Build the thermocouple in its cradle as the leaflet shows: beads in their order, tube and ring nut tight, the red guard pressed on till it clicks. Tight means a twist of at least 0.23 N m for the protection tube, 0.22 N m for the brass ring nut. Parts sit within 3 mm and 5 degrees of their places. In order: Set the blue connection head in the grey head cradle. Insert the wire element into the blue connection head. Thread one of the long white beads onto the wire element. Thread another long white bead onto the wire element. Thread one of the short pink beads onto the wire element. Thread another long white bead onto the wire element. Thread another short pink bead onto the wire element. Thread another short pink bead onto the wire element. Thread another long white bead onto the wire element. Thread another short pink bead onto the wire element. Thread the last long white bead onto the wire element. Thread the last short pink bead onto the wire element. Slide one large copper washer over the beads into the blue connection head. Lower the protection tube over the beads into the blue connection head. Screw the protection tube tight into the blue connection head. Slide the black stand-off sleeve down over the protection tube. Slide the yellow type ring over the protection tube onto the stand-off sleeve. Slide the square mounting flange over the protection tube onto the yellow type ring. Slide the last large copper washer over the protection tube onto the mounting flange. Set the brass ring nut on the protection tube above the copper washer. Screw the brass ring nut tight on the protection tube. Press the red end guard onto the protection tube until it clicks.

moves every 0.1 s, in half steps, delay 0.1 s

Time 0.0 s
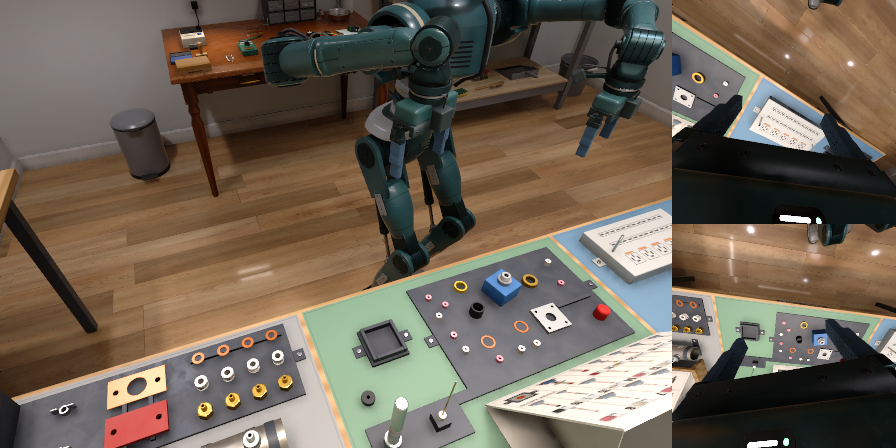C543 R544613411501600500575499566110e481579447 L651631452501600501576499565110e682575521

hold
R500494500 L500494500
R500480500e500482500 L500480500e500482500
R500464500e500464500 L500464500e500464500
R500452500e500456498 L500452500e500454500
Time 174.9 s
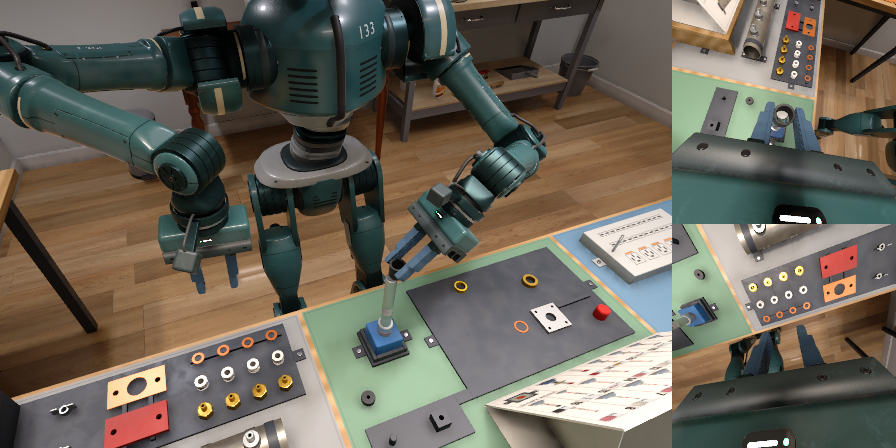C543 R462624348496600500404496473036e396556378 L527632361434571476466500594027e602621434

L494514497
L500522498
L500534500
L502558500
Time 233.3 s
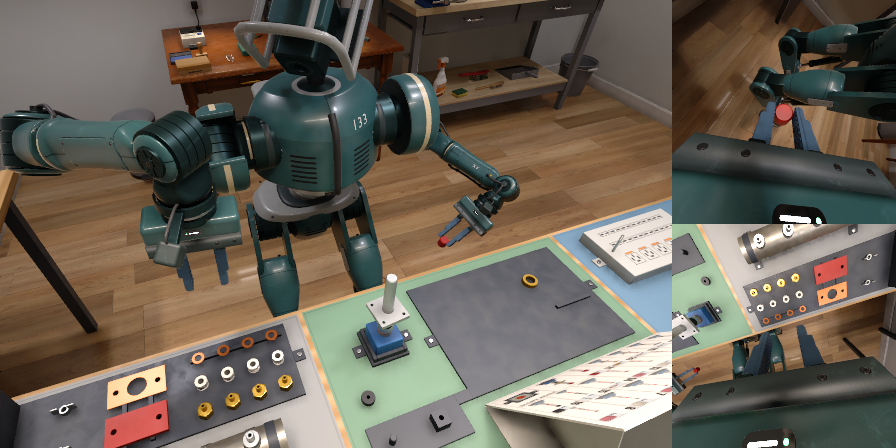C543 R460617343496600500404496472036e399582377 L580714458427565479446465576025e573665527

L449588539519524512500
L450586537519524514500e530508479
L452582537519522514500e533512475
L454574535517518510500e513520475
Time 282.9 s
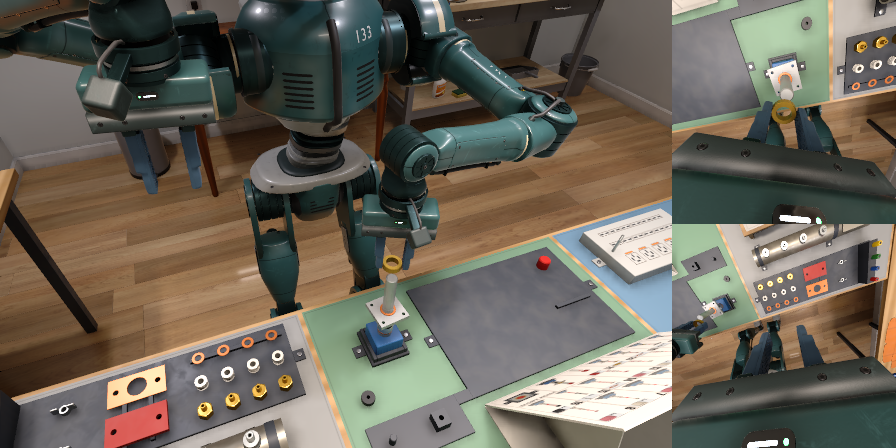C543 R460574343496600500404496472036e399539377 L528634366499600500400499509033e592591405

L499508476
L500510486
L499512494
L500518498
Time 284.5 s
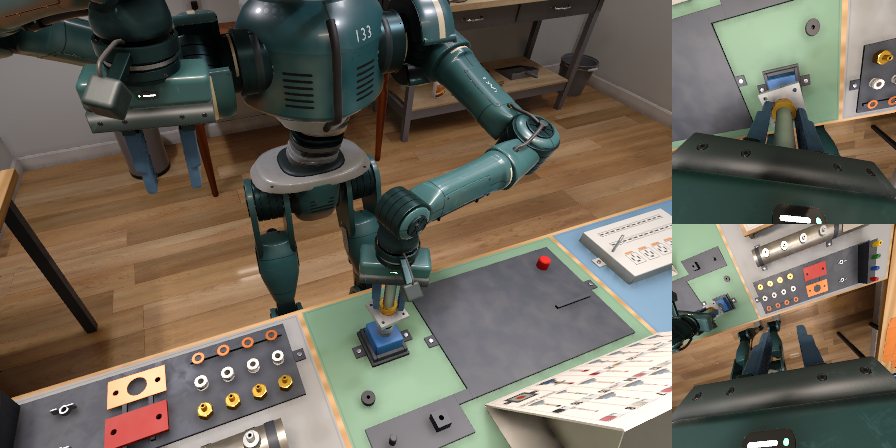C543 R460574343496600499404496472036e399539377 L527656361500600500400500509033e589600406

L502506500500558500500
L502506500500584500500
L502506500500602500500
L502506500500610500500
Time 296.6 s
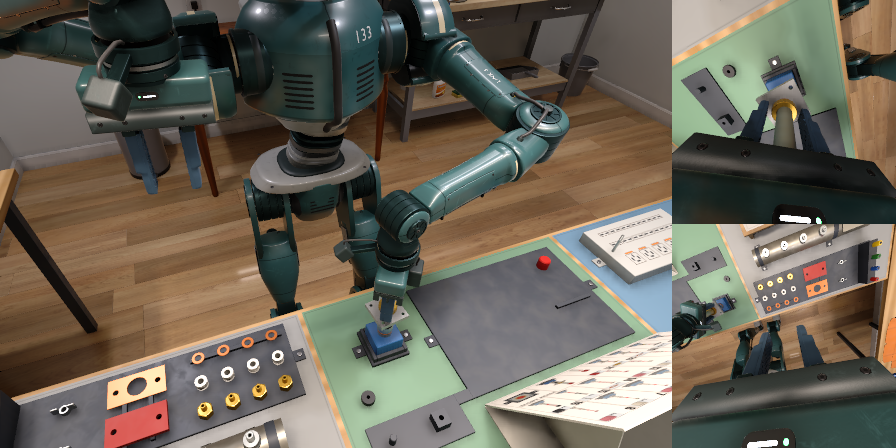C543 R460574343496600500404496472036e399539377 L528657361500600501517499599042e589593404

L500500500500390500500
L500500500500392500500
L500500500500392500500
L500502500500390500500
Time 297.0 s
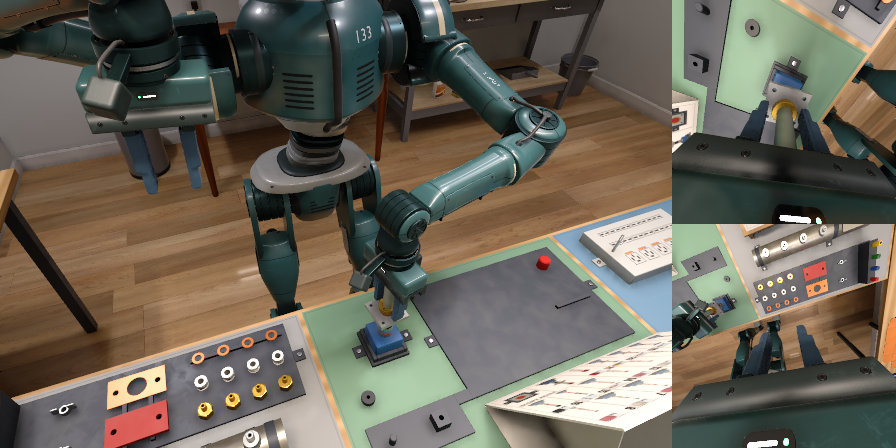C543 R460574343496600500404496472036e399539377 L527657361499600500440499580042e589596404

L500502500500390500500
L500500500500390500500
L500500500500390500500
L500500500500392500500
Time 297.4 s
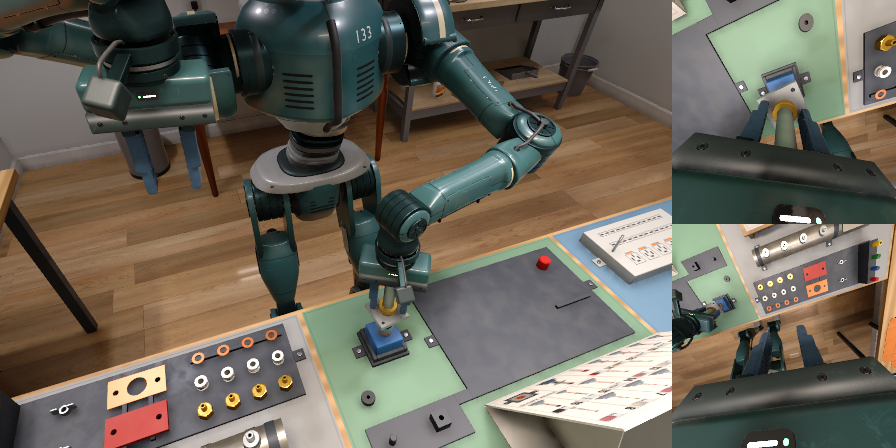C543 R460574343496600500404496472036e399539377 L528657361500600500401500511042e589600405

L500500500500392500500
L500500500500390500500
L500500500500390500500
L500500500500390500500
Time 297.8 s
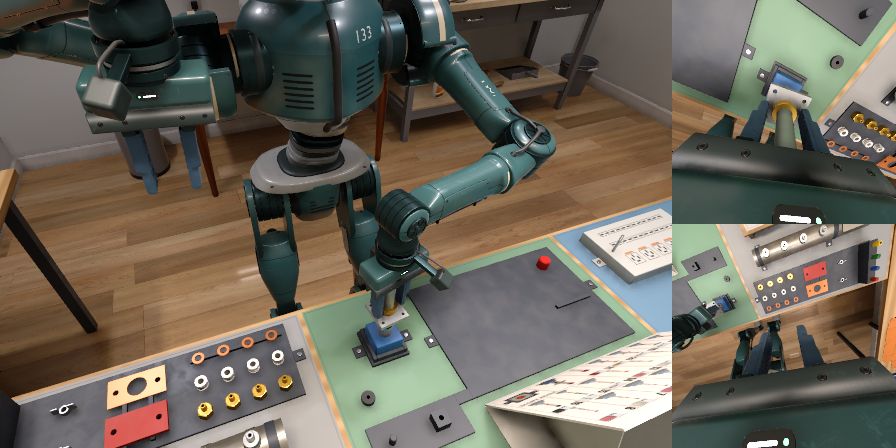C543 R460574343496600500404496472036e399539377 L528657361500600499423499436042e588604406

L500500500500392500500e491528509
L500500500500394500500
L500502500500410500500
L500502500500430500500
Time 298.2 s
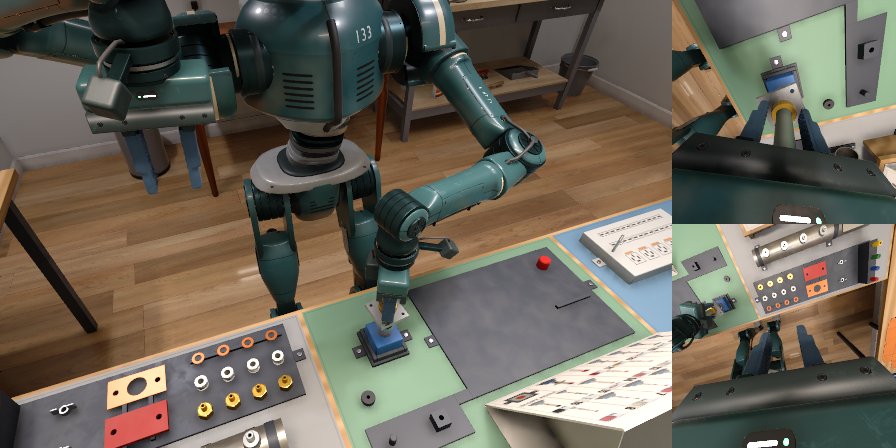C543 R460574343496600500404496472036e399539377 L527657361500600499494499400042e586609408

L500500500500460500500
L500500500500486500500
hold
L500500500500500500482
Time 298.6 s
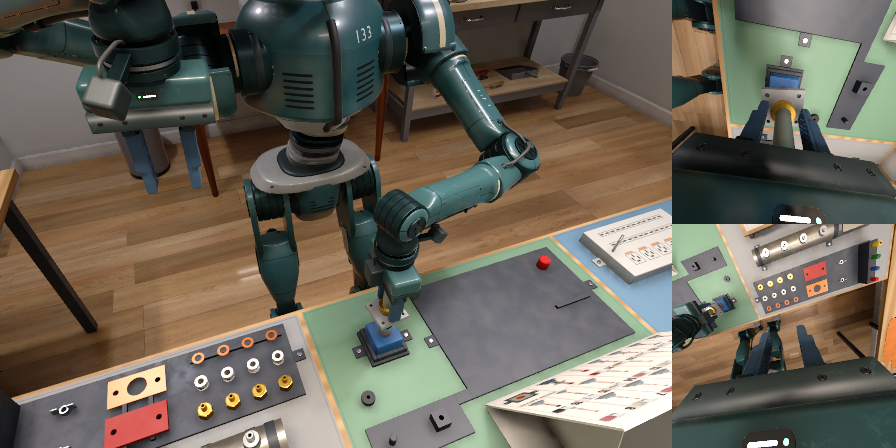C543 R460574343496600500404496472036e399539377 L527657361501600499527499404042e585611409

hold
hold
hold
L500500500500506500500
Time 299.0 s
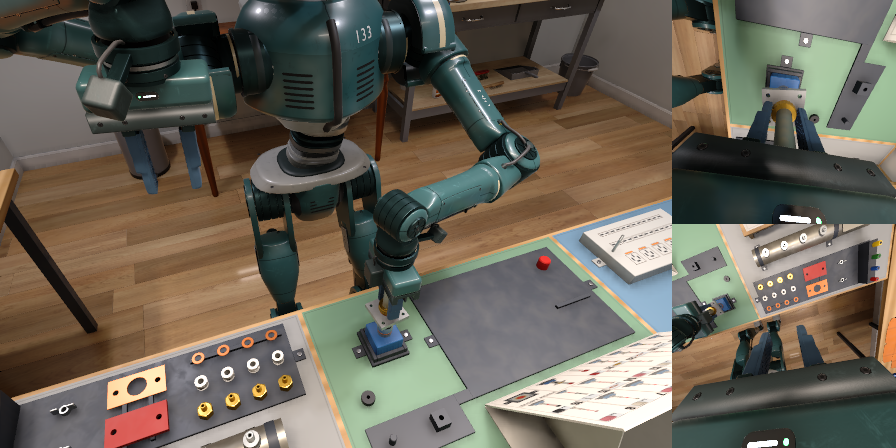C543 R460574343496600500404496472036e399539377 L527657361501600499527499404033e585611409

L500500500500528500500
L500500500500554500490
L500500500500580500500
L500500500500600500500
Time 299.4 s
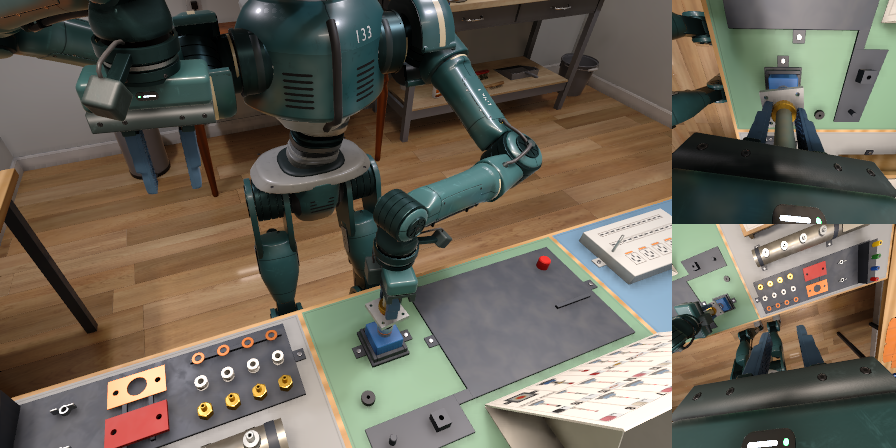C543 R460574343496600500404496472036e399539377 L527657361500600499507499400032e586610408

L500500500500608500500
L500500500500610500500
L500500500500608500500
L500500500500608498500
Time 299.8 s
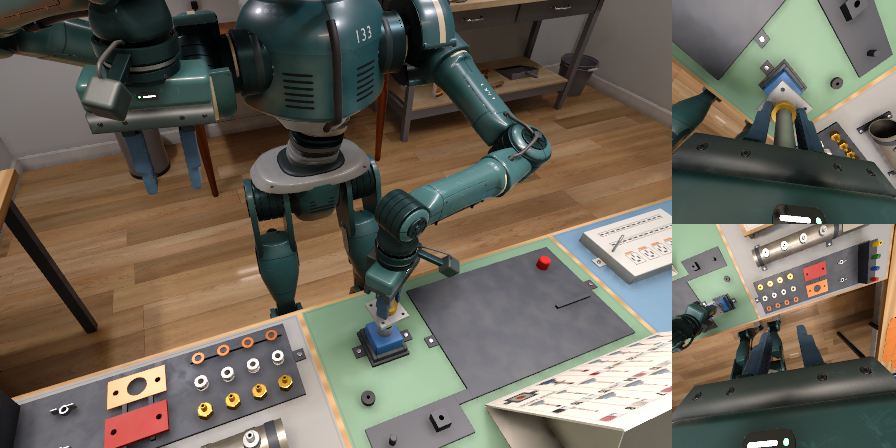C543 R460574343496600500404496472036e399539377 L527657361500600499435499424032e588605407

L500500500500608500500
L500500500500610500500
L502500500500610500500
L500500500500608500500
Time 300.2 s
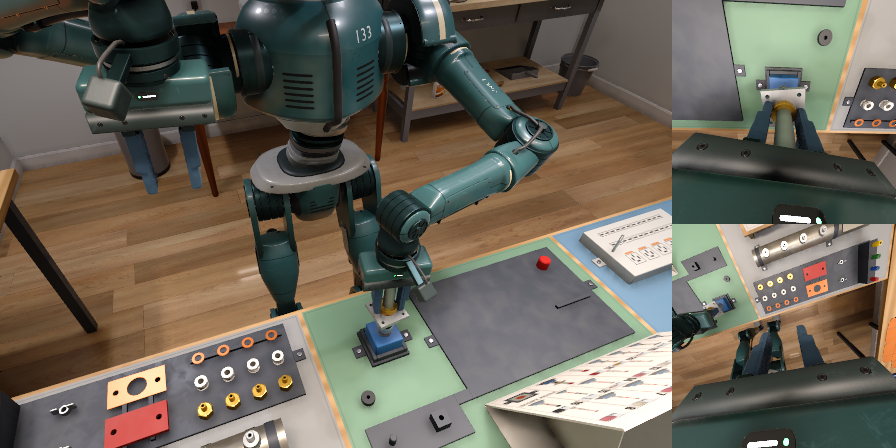C543 R460574343496600500404496472036e399539377 L527657361499600500400499495032e589601406

L502498500498608500500
L502498500498610500500
L500500500498610500500
L500500500498608498500
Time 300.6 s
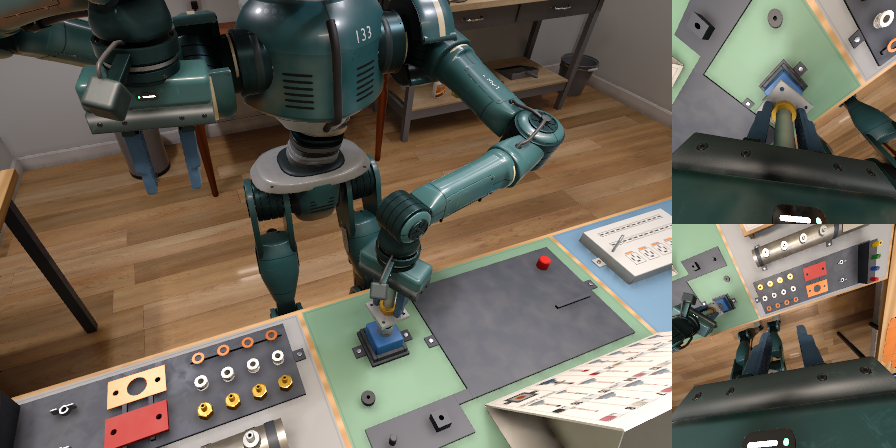C543 R460574343496600500404496472036e399539377 L527657361499600500428499569032e590597405

L500500500498608498500
L502498500498610500500
L502498498500610500500
L500498498498608500500
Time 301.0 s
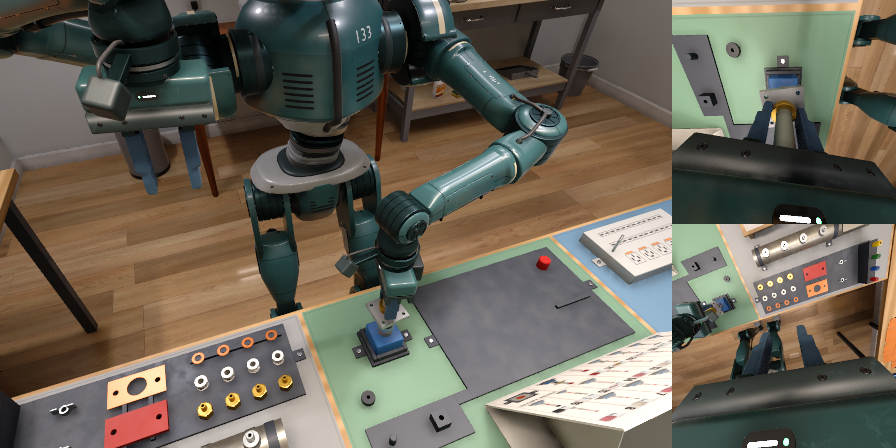C543 R460574343496600500404496472036e399539377 L527657361499600501500499600032e590594404

L500500498498608500500
L500498498498610500500
L500498498498610500500
L500498498498608500500
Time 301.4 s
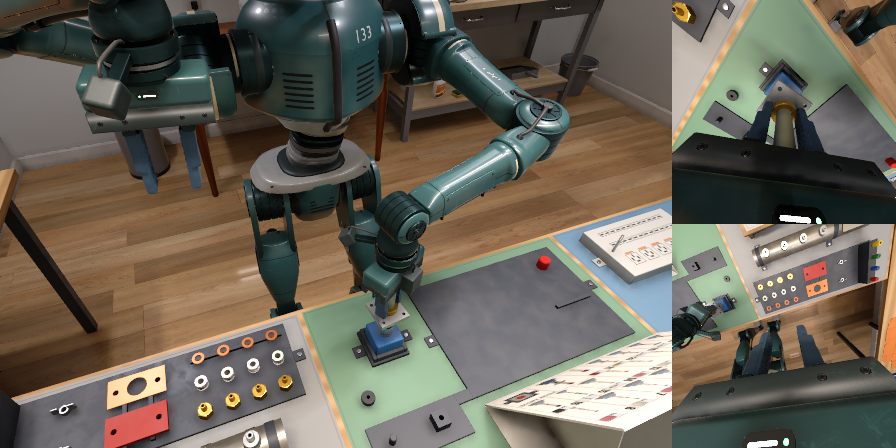C543 R460574343496600499404496472036e399539377 L527657361500600501573499568032e589591403

L500498498498610500500
L500498498498610500500
L500498500498608500500
L500498500498606500500
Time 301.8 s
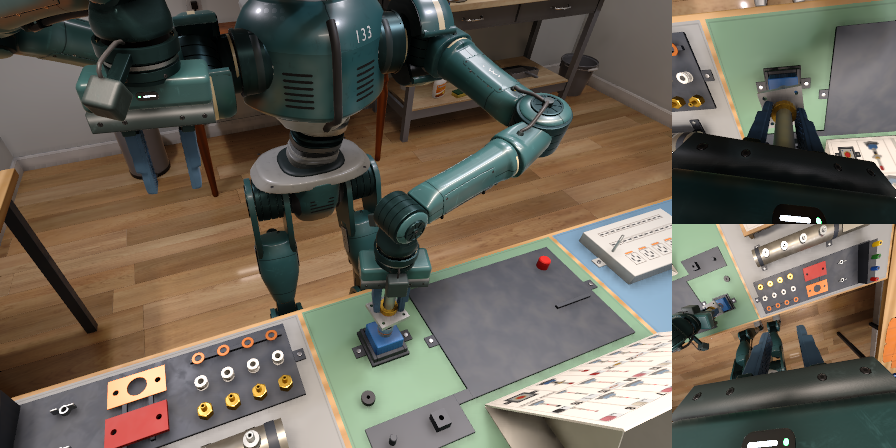C543 R460574343496600500404496472036e399539377 L528658361501600501600499494032e589589402

L500498498500590500500
L500498498500570500500
L498498500498540500500
hold
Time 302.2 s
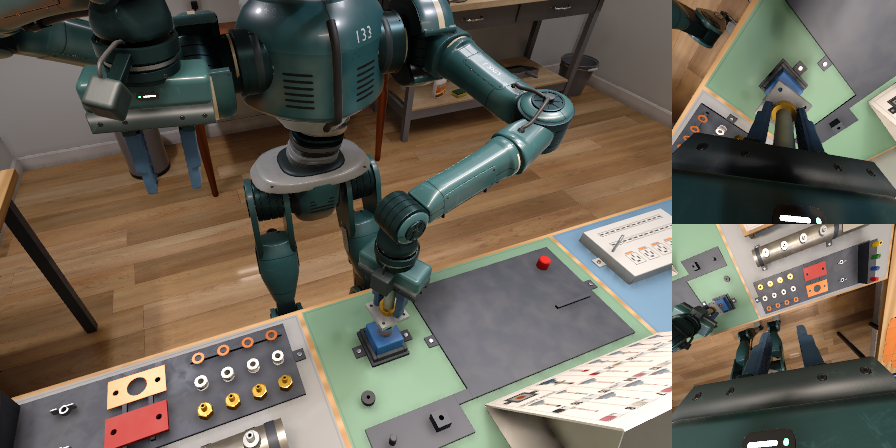C543 R460574343496600500404496472036e399539377 L528658361500600500575500433032e589587402

L500498498500502500500
L500498498
hold
L500498500498496500510
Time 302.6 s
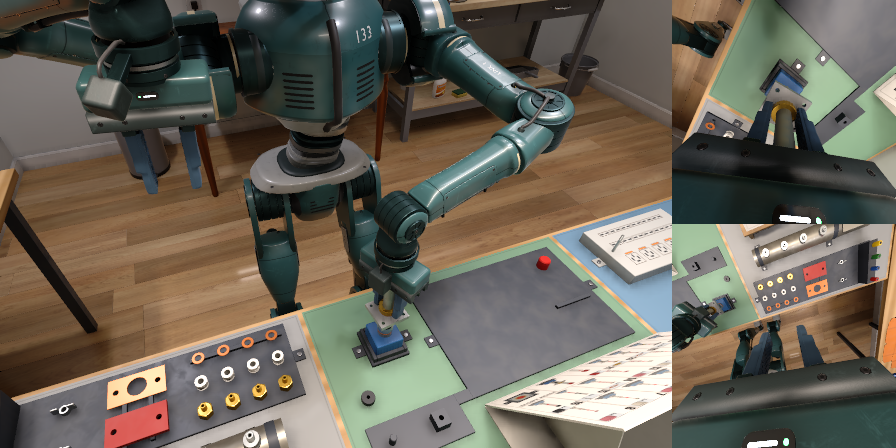C543 R460574343496600500404496472036e399539377 L528658361501600500570500429032e589587402

L500498500498474500500
L500500500500446500500
L500502502502418500500
L500502502502400500500
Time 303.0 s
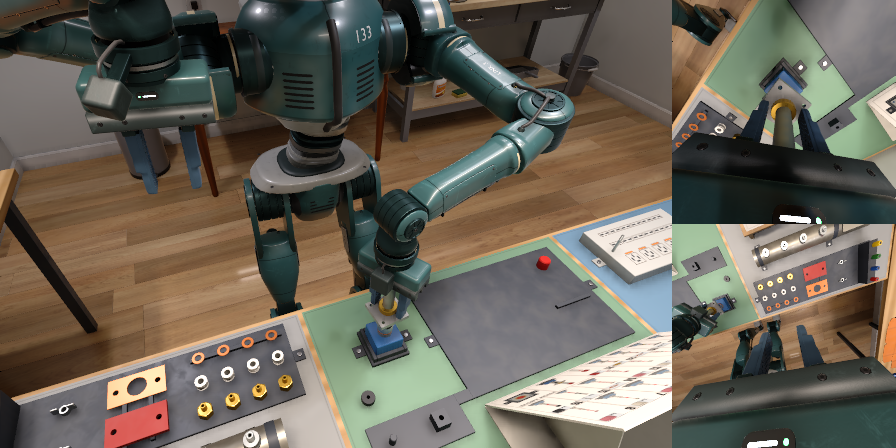C543 R460574343496600500404496472036e399539377 L527657361501600500583499444042e589587402

L500502500500392500500
L500500500500392500500
L502500500500390500500
L500500500500390500500
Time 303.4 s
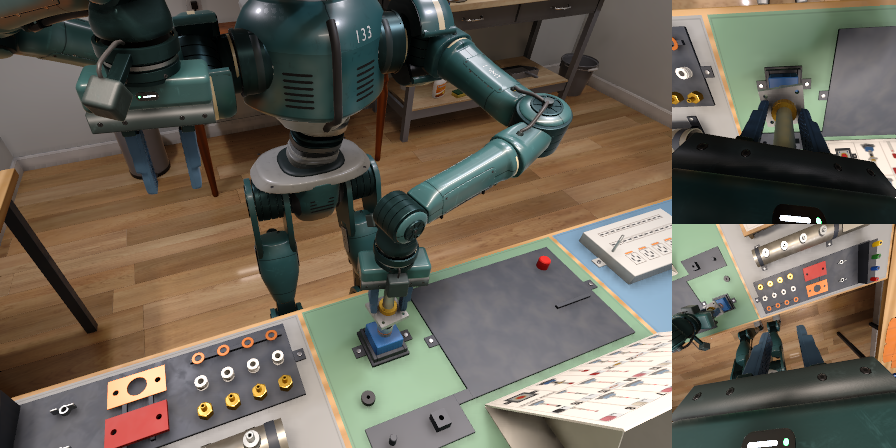C543 R460574343496600500404496472036e399539377 L527657361501600500598499518042e589589402

L500500500500392500500
L500500500500392500500
L500500500500390500500
L500500500500390502500
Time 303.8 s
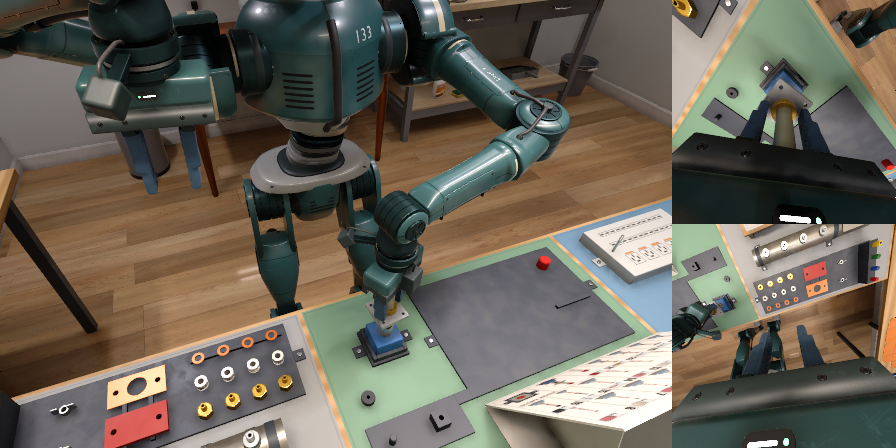C543 R460574343496600500404496472036e399539377 L528657361501600501555499584042e589592403

L500502500500392502500
L500500500500392500500
L500500500500390500500
L498500502500392500500
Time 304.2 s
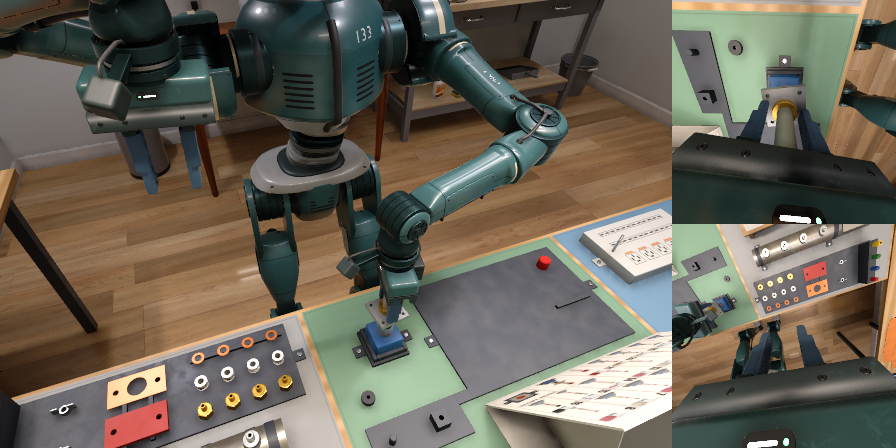C543 R460574343496600500404496472036e399539377 L528657361500600500476500597042e590595404

L500500500502392500500
L500500500500390500500
L500500500500390500500
L500500500500390500500
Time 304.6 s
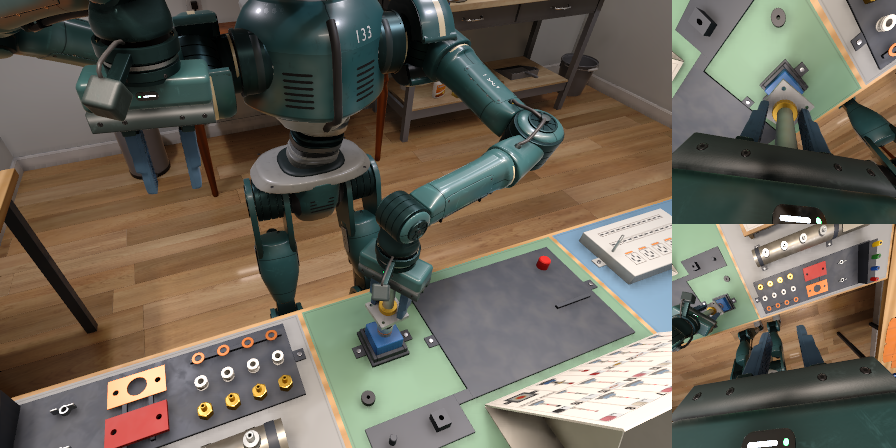C543 R460574343496600500404496472036e399539377 L527657361499600500413499550042e589598405

L500502500500392500500
L500502500500392500500
L500500500500392500500
L500500500500390500500
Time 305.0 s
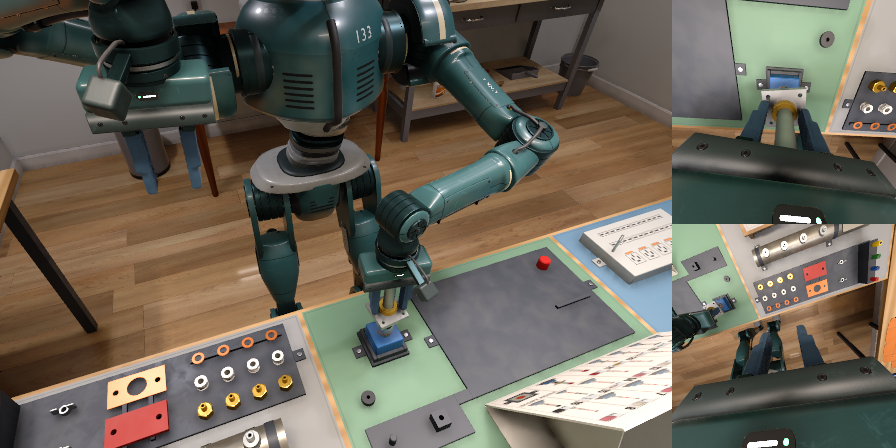C543 R460574343496600500404496472036e399539377 L527658361500600499404499471042e589602406

L500500500500390500500
L500500500500390500500
L500500500500390500500
L500500500500396500500
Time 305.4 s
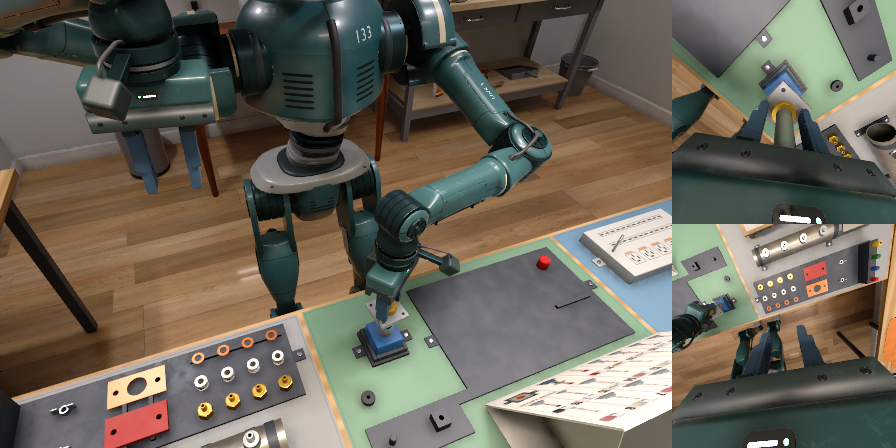C543 R460574343496600500404496472036e399539377 L527657361500600499456499410042e588606407

L500500500500410500500
L500500500500430500500
L500500500500460500500
L500500500
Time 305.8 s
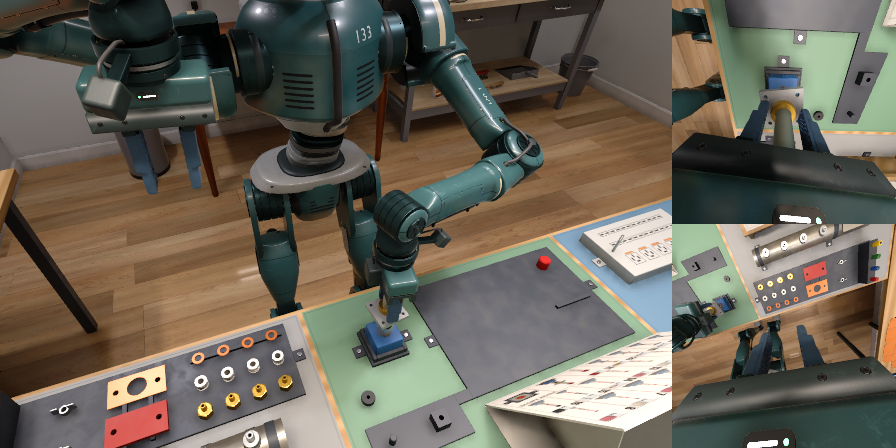C543 R460574343496600500404496472036e399539377 L528657361501600499521499402042e586610408

hold
L500500500500500500482
hold
hold
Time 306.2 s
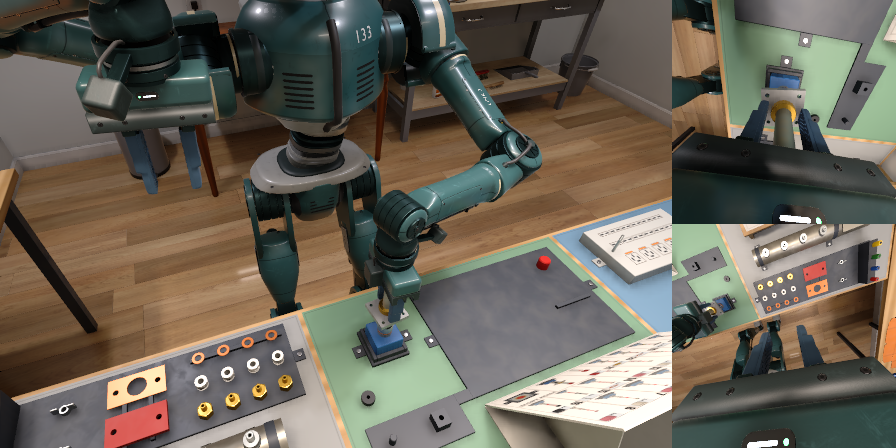C543 R460574343496600500404496472036e399539377 L527657361501600499527499404040e586610408

hold
L500500500500506500500
L500500500500528500500
L500500500500554500500
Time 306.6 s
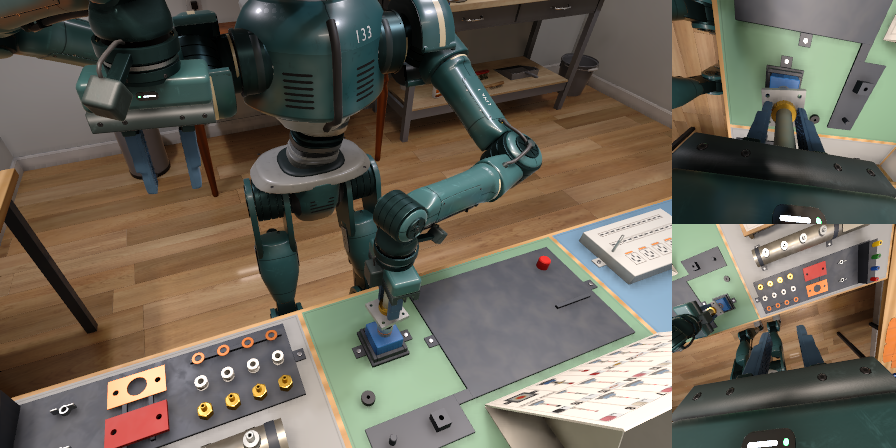C543 R460574343496600500404496472036e399539377 L527657361501600499526499403033e586610408

L500500500500580500500
L500500500500600500500
L500500500500608500500
L500500500500608500500
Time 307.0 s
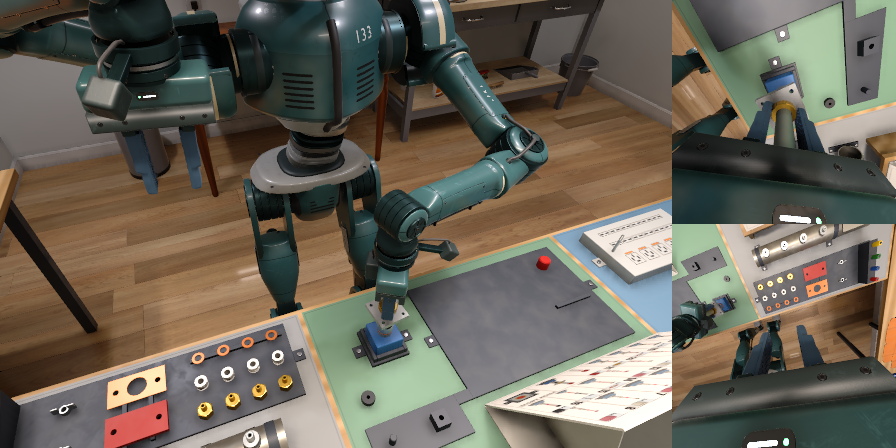C543 R460574343496600500404496472036e399539377 L527657361500600499471499404033e587607407

L500500500500610500500
L500500500500610500500
L500500500500610500500
L500500500500610500500
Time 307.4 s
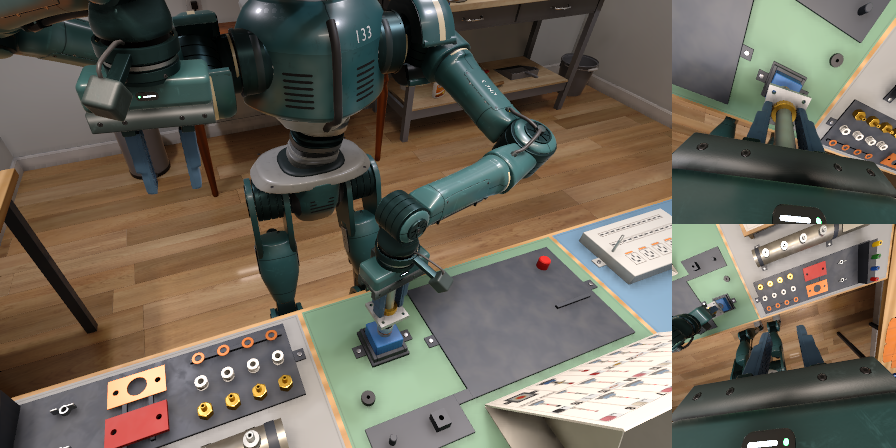C543 R460574343496600500404496472036e399539377 L527658361499600499411499455033e589602406

L500500500500608500500
L500500500498608500500
L500500500498610500500
L502500500500610500500
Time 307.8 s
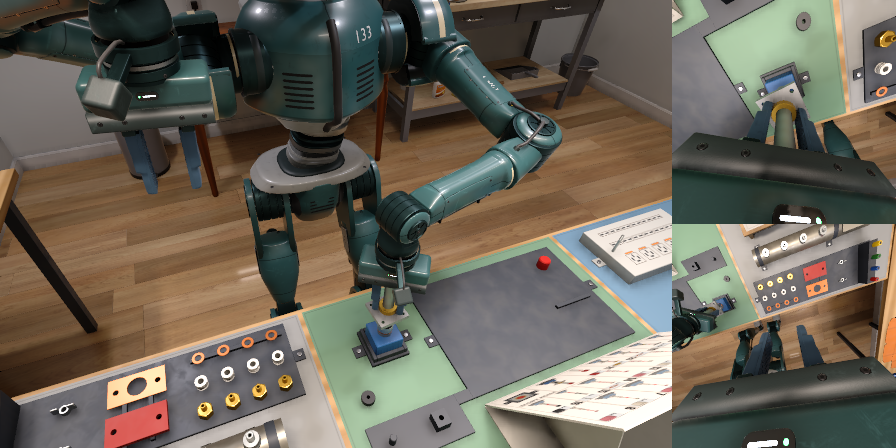C543 R460574343496600500404496472036e399539377 L527658361499600500406499534033e589598405

L502500500500608498500
L502500500498610498500
L502500500498610500500
L502500498498610500500
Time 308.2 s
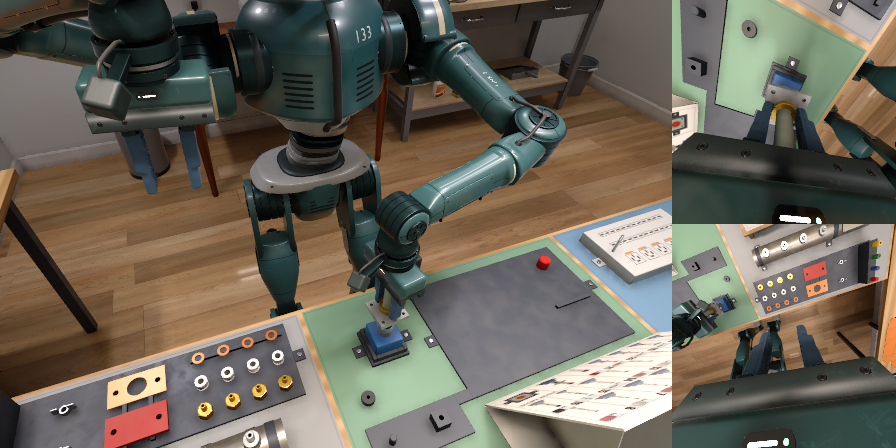C543 R460574343496600500404496472036e399539377 L527658361499600501461499592033e589595404

L502500498498610500500
L500500498498608498500
L500500498498608498500
L500500498498608500500
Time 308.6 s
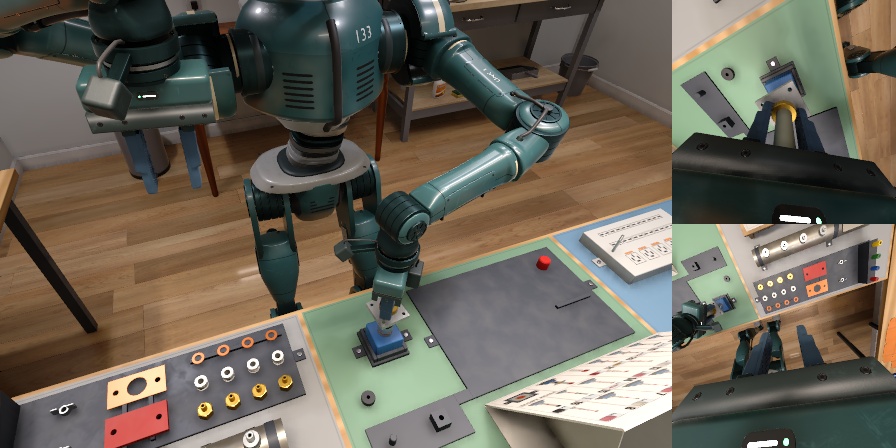C543 R460574343496600499404496472036e399539377 L527658361500600501540499592033e589592403

L502500498498610500500
L502500498498610500500
L500500498500608500500
L500500498500608500500
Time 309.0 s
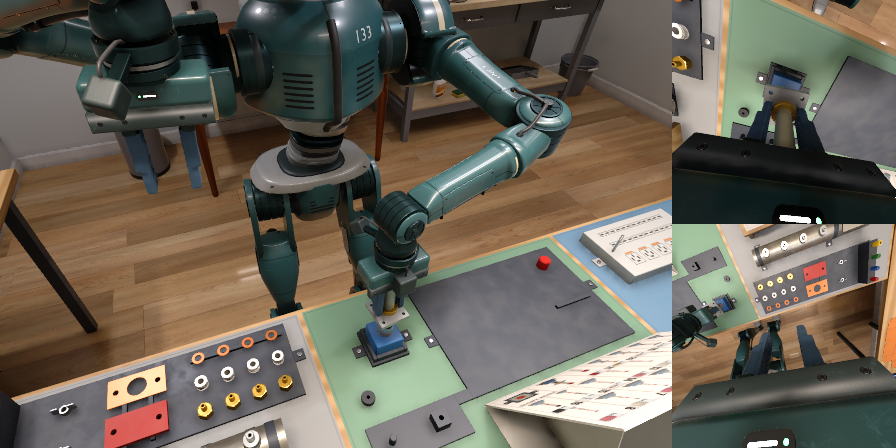C543 R460574343496600499404496472036e399539377 L527658361501600501594499534033e589590402

L500500498498610500500
L500500498498608500500
L500500498498592500500
L500500498498570500500
